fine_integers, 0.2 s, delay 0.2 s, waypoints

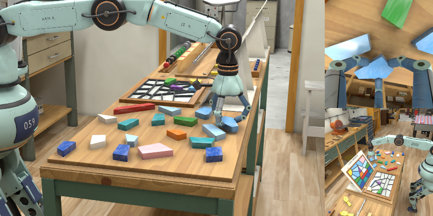R 691 53 30, 0 0 -100, 26 96 0, 46, tips 0 -32 137, 26 15 133, -27 15 133. Base. Camera 855 -1368 519, -23 93 -30, 97 25 0
69062,5319,2965,4188,31109,-8,4584,0,-3171,13683,2649,1458,13349,-2690,1506,13291,0,0,0

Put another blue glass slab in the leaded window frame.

59078,13700,9562,-2397,31291,16,3115,0,-1774,13088,944,656,12446,-911,536,12330,-67,-14,-1
